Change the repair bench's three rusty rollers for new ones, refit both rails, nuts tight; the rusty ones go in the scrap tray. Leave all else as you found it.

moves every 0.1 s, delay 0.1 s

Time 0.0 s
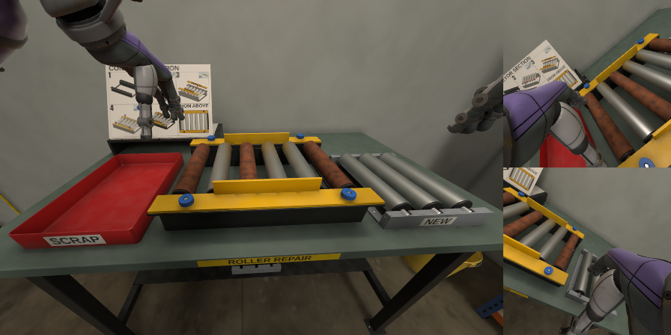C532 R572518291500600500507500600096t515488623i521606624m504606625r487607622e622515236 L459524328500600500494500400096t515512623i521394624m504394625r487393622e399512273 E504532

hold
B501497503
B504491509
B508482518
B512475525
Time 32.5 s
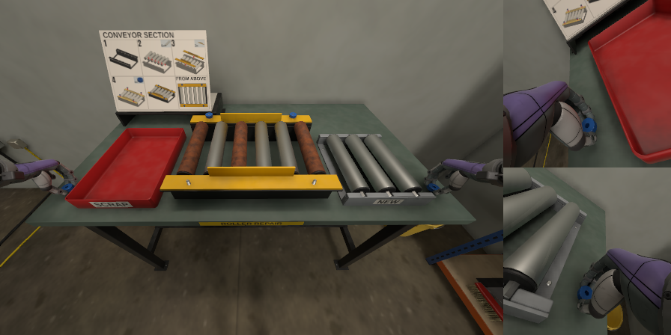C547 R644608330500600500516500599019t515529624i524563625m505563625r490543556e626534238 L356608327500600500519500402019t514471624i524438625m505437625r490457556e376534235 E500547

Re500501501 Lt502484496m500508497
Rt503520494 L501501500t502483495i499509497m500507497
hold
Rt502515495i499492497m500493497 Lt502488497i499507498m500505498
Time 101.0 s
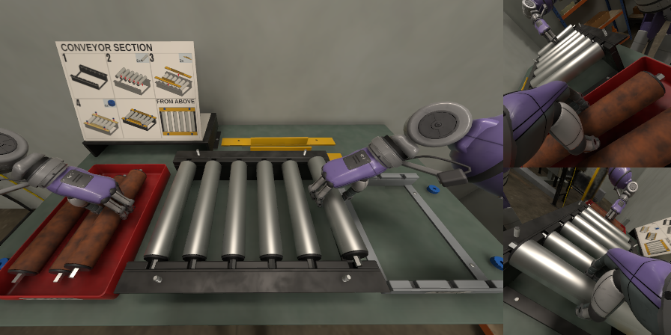C547 R548587305500600500400500499039t514520624i524573625m507574626r489543556e621539253 L413598301500600500400500499039t515480624i524427626m507427626r490457556e376535235 E500547

R500508500 L500509499
hold
R500500499500499500500t505538486m499481493
hold
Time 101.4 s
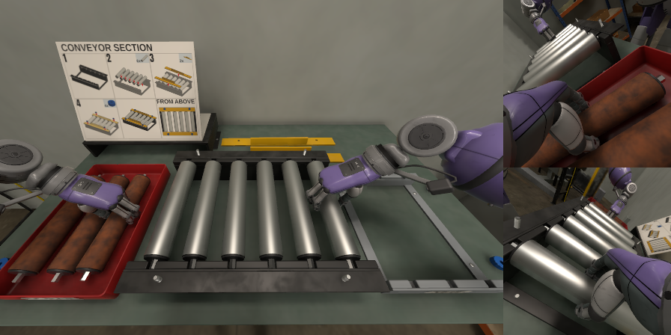C547 R548592305500600500400500500039t514520624i524573626m507574625r489543556e621541253 L413605301500600500400500499039t515480624i524427626m507427626r490457556e376537236 E500547

hold
R501502499t503531491i498484496m499485495 L499500500t503473493i498514497m499514495
Rt501511498i499495499m500495499 Lt501491499i499505500m500505499
Rt500499500i500501500m500501500 Lt500501500i500499500m500499500
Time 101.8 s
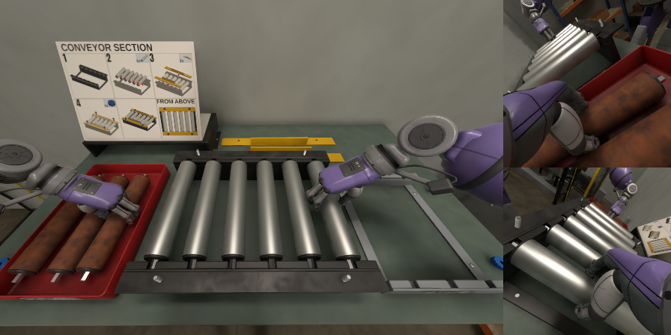C547 R548592305500600500400500499039t515520624i524573626m507573625r489543556e621541253 L413605301500600500400500499039t515480624i524427626m507426626r490457556e376537236 E500547

Rt500499500i500501500m500501500 Lt500501500m500499500
Rt500498500i500501500m500501500 Lt500501500i500498500m500498500
Rt500498500i500502500m500502500 Lt500502500i500498500m500498500
Rt500494500i500505500m500505500r500499502 Lt500506499i500495499m500495499r500501502
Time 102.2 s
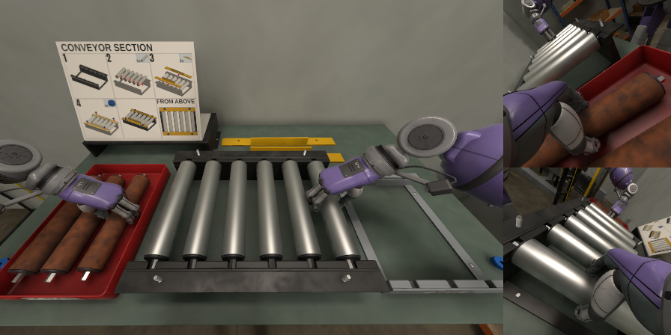C547 R548593305500600500400500499043t515518624i524576626m507576626r489543556e621541253 L413605301500600500400500499044t515483625i524424626m507424626r490457556e376537236 E500547

R500498500t500493500i500508500m500508500r500499505 L501499500t500507499i500493499m500493499r500501505
R500492500t500496500i500504500m500506500 L501492500t500504500i500496500m499496500r500501505
R500482501m499505500r501499506 L500482500t500501500m499499500r500501506
R500469504500502500500r501499505 L500466500t500499500r500501505
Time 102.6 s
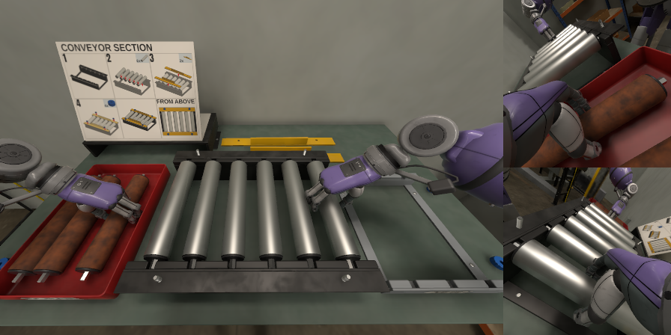C547 R548591305500600500400500499055t514512624i524583626m507581626r489542560e621540253 L413604301500600500400500499056t515489624i524418625m507418625r490459560e376536236 E500547

R500459509500507500500i500499500m500500499r500499504 L503453502500499500500t500498500r500501504
R501464523500517500500m500498500 L511449506500496500500
R502475539500527500500r500500501 L521450512500492500500r500500501
R502489553500536500500r500500501 L534462520499487500500r500500501
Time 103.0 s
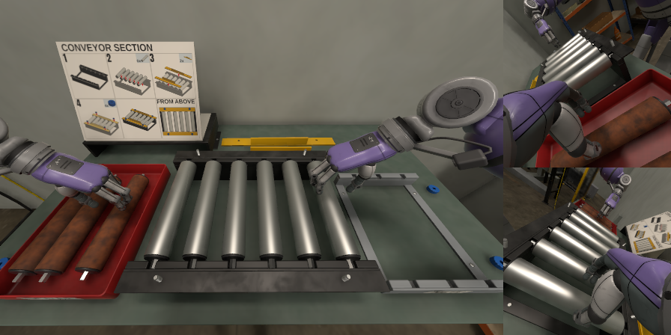C547 R549577310500600500401500511056t515512624i524582626m506583625r490540565e620537255 L415586303500600500400500497055t515488624i524418626m506418625r490460565e376533234 E500547

R502497561500542500500e489496522 L546474527499483500500
R502500565501545500500 L554487531500480500500
R503500567502545500500 L558495533501478499500e512509536
R502500565502542500500 L557499533501478499500e515508538
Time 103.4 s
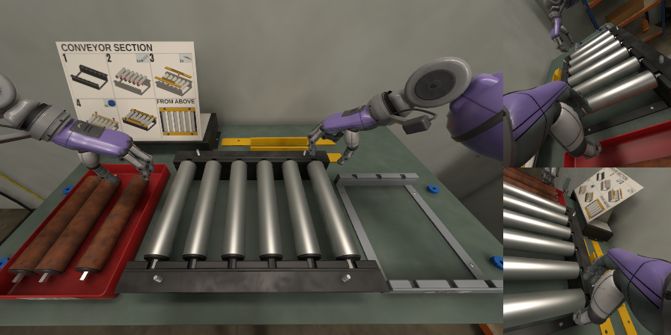C547 R549574334500600499423501564055t515512624i524581626m506582626r490540566e616536264 L433574313499600499404499473055t515488624i524418626m506418625r490460566e378536245 E500547

R502500566504540501500 L559500534501477499500e521509544
R501501566506533501500 L559501534501477499500e526508546
R501502564508527501500 L559501533501478500500
R500508559508522500500 L559500533501478500500
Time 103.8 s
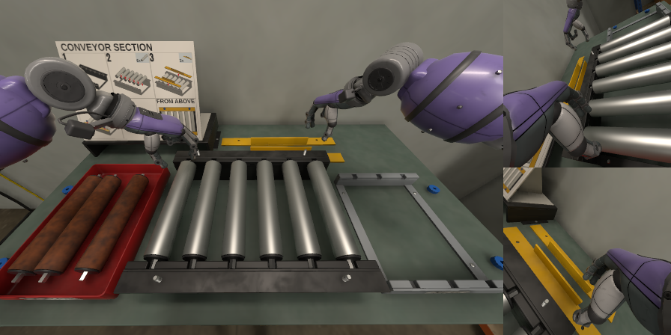C547 R550574361498600502469497595055t515512624i524581626m506582626r490540566e604536278 L457574327500600499417499444054t515488624i524418626m506418625r490460566e387539263 E500547

R500518550508518500500 L558501533501478500500
R500527535506512500500 L558501534501477500500
R500533522504507499500 L559501535501477500500
R500534510503503499500 L555501537502477499500e559497536
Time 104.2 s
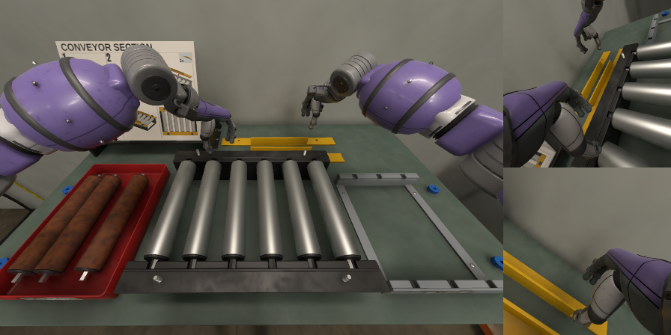C547 R550580383498599512495488599055t515512624i524581626m506582626r490540566e591540288 L482573341500600499440499420054t515488624i524418626m506418625r490460566e406541283 E500547

R500533504 L550502542502476499500
R500528501 L537501552505475499500
R500521500e498506500 L523503558507475499500
R500511500500501500500 L509509558508478499500
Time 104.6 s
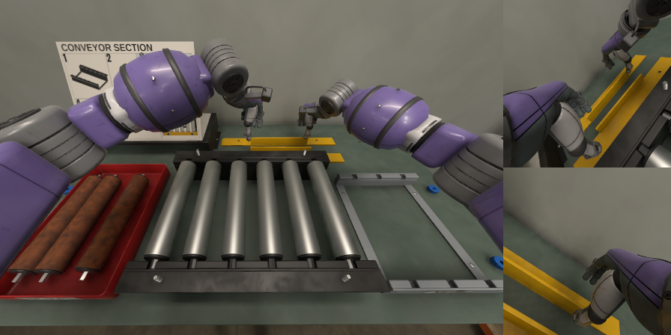C547 R550593386499599514498486599055t515512624i524581626m506582626r490540566e588546289 L503573360501600502471502404054t515488624i524418626m506418625r490460566e431539297 E500547

L502517554508481500500
L499527539506486500500
L499534525505491500500
L498536513e511513498
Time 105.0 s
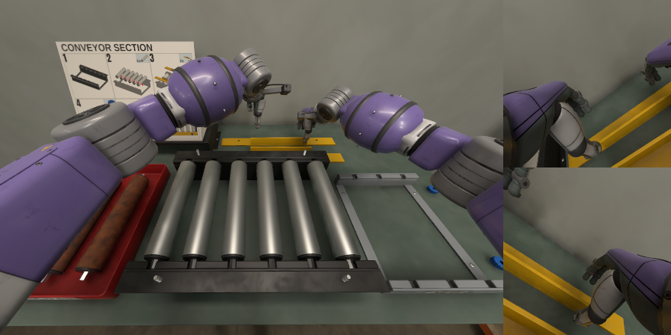C547 R550596386499599514498486599055t515512624i524581626m506582626r490540566e587547289 L506579381501599511497511401054t515488624i524418626m506418625r490460566e449541300 E500547

L497536505502498501500
L498528501
L499523500
L499513500500500500500
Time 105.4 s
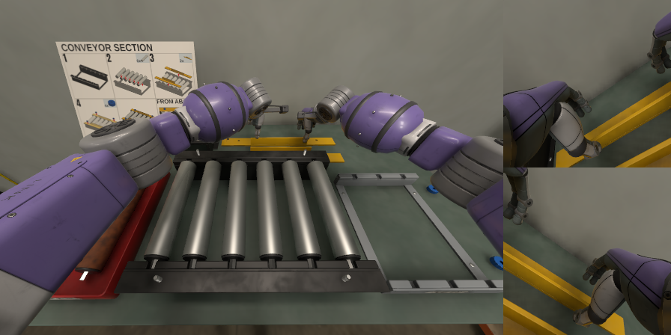C547 R550596386499599514498486599055t515512624i524581626m506582626r490540566e587547289 L505593385500599514502514401054t515488624i524418626m506418625r490460566e453546299 E500547

L499505500
hold
hold
R500502499t500503500i500497500m500497500 L500501500t500497500i500503500m500503500
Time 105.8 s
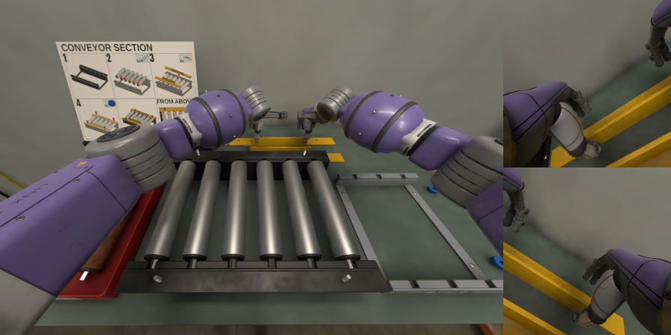C547 R550596386499599514498486599055t515512624i524581626m506582626r490540566e587547289 L505596385500599514502514401054t515488624i524418626m506418625r490460566e454548298 E500547

R500503499t500505500i500495500m500495500 L500502500t500495500i500505500m500505500
R500504500i500495500m500495500 L500504500t500495500i500505500m500505500
R500504500t500504500i500494500m500495500 L500505499t500496500i500505500m500505500
R499505500t500504500i500494500m500495500 L500506499t500496500i500506500m500505500
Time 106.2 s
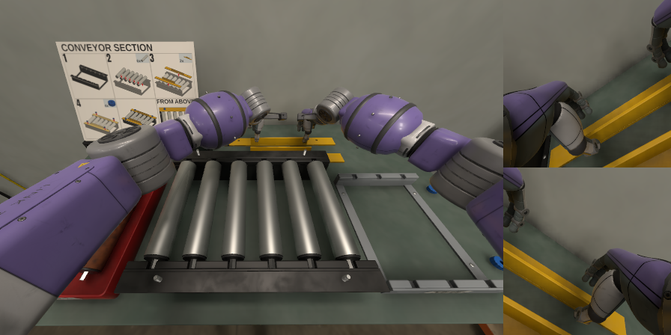C547 R550597386499599514498486599046t515516624i524576626m506577626r490540566e587547289 L505597385500599514502514401045t515483624i524423626m506423625r490460566e454548298 E500547

R499506500t500504500i500494500m500495500 L499506499i500506500m500505500
R500508500t500504500i500494500m500495500 L499508500t500496500i500506500m500505500
R500509500t500504500i500494500m500495500 L500509500i500506500m500505500
R500510500t500504500i500494500m500495500 L501510499t500496500i500506500m500505500
